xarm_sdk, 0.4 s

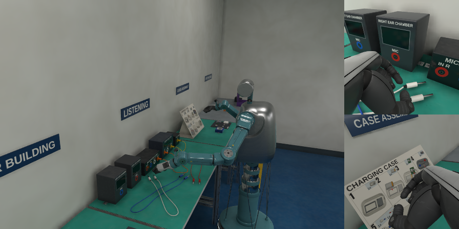R 521 -382 1086, 72 42 -55, 50 -87 0, 7, tips 18 31 106, 18 63 108, 6 44 74. L 558 576 892, 48 -44 -76, -67 -74 1, 8, tips 17 -31 106, 18 -63 108, 6 -43 74. Base. Camera -97 1973 1710, 36 -89 -26, -93 -38 1
right.set_servo_cartesian([521.3, -382.3, 1086.0, -179.7, -56.9, 29.8])
right.set_gripper_position(65)
right.move_thumb(17.9, 30.9, 106.0)
right.move_index(18.1, 62.9, 107.5)
right.move_middle(6.2, 43.5, 74.3)
left.set_servo_cartesian([558.0, 576.3, 892.3, 179.5, -40.8, -41.5])
left.set_gripper_position(67)
left.move_thumb(17.4, -30.7, 106.4)
left.move_index(17.8, -63.3, 108.0)
left.move_middle(6.2, -43.3, 74.0)
base.move(0.0, 0.0, 0.0)

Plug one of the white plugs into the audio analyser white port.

right.set_servo_cartesian([521.3, -382.5, 1085.7, -179.7, -56.9, 29.8])
right.set_gripper_position(68)
right.move_thumb(18.2, 30.5, 106.6)
right.move_index(18.0, 63.0, 107.6)
right.move_middle(5.4, 43.8, 74.1)
left.set_servo_cartesian([549.7, 607.3, 867.4, 179.5, -41.8, -47.1])
left.set_gripper_position(69)
left.move_thumb(18.0, -30.7, 106.4)
left.move_index(17.2, -63.1, 107.8)
left.move_middle(6.1, -43.5, 73.7)
